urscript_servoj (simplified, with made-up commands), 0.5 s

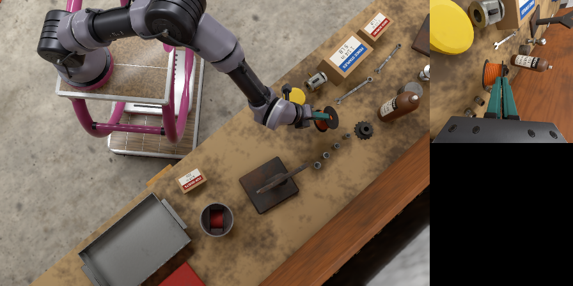R joints -86 48 -16 93 105 36 -44, 342 698 115, -16 78 -61, -12 59 79, 3. Camera 666 369 1238, -18 -1 -98, -8 100 1
servoj([-1.4966, 0.8445, -0.2736, 1.6237, 1.8341, 0.6313, -0.7689])
rq_move(247)

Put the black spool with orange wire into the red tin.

servoj([-1.4966, 0.6277, -0.3234, 1.7748, 1.5779, 0.5026, -0.2911])
rq_move(254)
